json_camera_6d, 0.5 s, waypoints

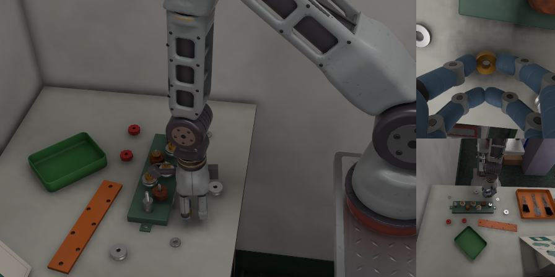R -29 158 1237, 3 74 67, -1 -67 74, 16, tips 19 -15 146, 18 17 147, -18 5 143, -18 -7 143. Base. Camera 972, -2 -74 -67
{"arm": {"position": [-0.029, 0.158, 1.237], "rotation": [-1.000, 0.026, 0.009, -0.011, -0.668, 0.744], "gripper": 0.016, "thumb": [0.019, -0.015, 0.146], "index": [0.018, 0.017, 0.147], "middle": [-0.018, 0.005, 0.143], "ring": [-0.018, -0.007, 0.143]}, "base": [0.000, 0.000, 0.000]}

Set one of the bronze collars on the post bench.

{"arm": {"position": [-0.028, 0.169, 1.245], "rotation": [-1.000, 0.026, 0.008, -0.011, -0.668, 0.744], "gripper": 0.015, "thumb": [0.019, -0.016, 0.146], "index": [0.018, 0.018, 0.146], "middle": [-0.018, 0.006, 0.143], "ring": [-0.018, -0.008, 0.144]}, "base": [0.000, 0.000, 0.000]}
